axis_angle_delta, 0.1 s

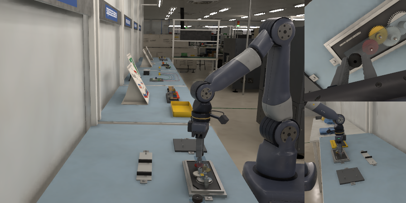R 362 93 70, -1 0 -100, 22 98 0, 27. Camera 454 1160 481, 8 -97 -21, -100 -8 2

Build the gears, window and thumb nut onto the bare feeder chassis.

position: 0.0 0.0 -0.2; rotation: 0.62 -0.78 -0.13 0.1; gripper: 0.0
